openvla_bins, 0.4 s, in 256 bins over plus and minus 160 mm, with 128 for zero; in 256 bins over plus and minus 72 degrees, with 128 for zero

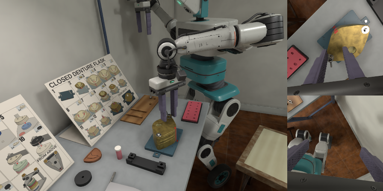R 4 -405 1122, 9 88 46, -41 -39 83, 128. L 97 78 692, 9 88 47, -85 32 -43, 38. Base. Camera 497, -9 -88 -46

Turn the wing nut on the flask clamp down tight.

128 128 128 128 128 128 255 113 132 125 127 114 120 75 128 128 128
